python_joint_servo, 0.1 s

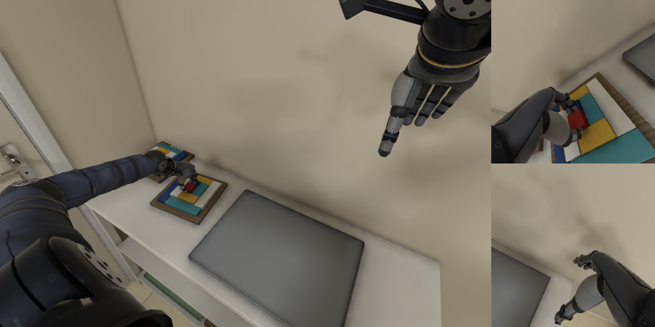R joints 114 9 -77 90 -103 100 -101, 506 55 1302, 0 0 -100, 100 0 0, 96, tips 15 -12 123, 21 106 124, 4 106 125, -13 107 122, -28 104 102. L joints 9 72 -26 72 73 -32 7, 495 613 856, 1 0 -100, -97 -23 -2, 31, tips 14 -24 124, 24 -69 125, 6 -70 125, -10 -43 56, -22 -42 51. Torso joints 770. Base. Camera 118 52 1492, 62 47 -64, 60 -80 0
right.servo_j([1.992, 0.153, -1.350, 1.569, -1.796, 1.752, -1.770])
right.gripper.move(0.096)
right.move_thumb(0.015, -0.012, 0.123)
right.move_index(0.021, 0.106, 0.124)
right.move_middle(0.004, 0.106, 0.125)
right.move_ring(-0.013, 0.107, 0.122)
right.move_little(-0.028, 0.104, 0.102)
left.servo_j([0.163, 1.252, -0.461, 1.263, 1.266, -0.552, 0.114])
left.gripper.move(0.031)
left.move_thumb(0.014, -0.024, 0.124)
left.move_index(0.024, -0.069, 0.125)
left.move_middle(0.006, -0.070, 0.125)
left.move_ring(-0.010, -0.043, 0.056)
left.move_little(-0.022, -0.042, 0.051)
torso.move(0.770)
base.move(0.000, 0.000, 0.000)

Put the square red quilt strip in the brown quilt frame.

left.servo_j([0.163, 1.249, -0.462, 1.260, 1.265, -0.549, 0.113])
left.gripper.move(0.017)
left.move_thumb(0.015, -0.036, 0.122)
left.move_index(0.023, -0.063, 0.124)
left.move_middle(0.007, -0.064, 0.123)
left.move_little(-0.021, -0.041, 0.052)
